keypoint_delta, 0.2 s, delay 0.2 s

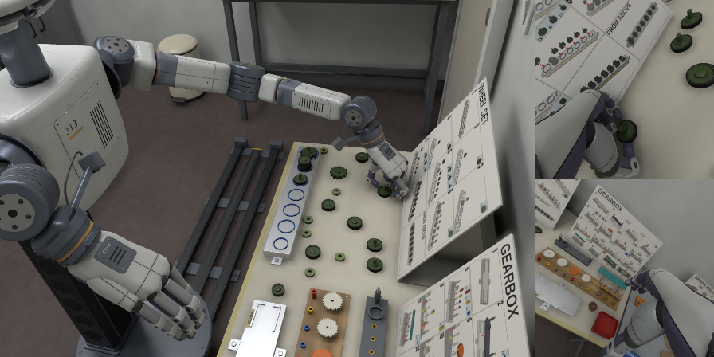R -200 537 358, 0 100 0, 96 0 -26, 96, tips 15 -12 123, 21 106 124, 4 106 125, -13 107 122, -28 104 102. L 224 872 884, 0 100 0, -70 0 71, 26, tips 16 -19 107, 16 -75 108, 6 -43 74, -10 -40 66, -22 -39 60. Base. Camera 872, -6 67 74, 100 9 0

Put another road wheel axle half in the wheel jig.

R500500500 L500503500506500493494500505t501497500i501508500m500500500r500500500l500500500 B500500500
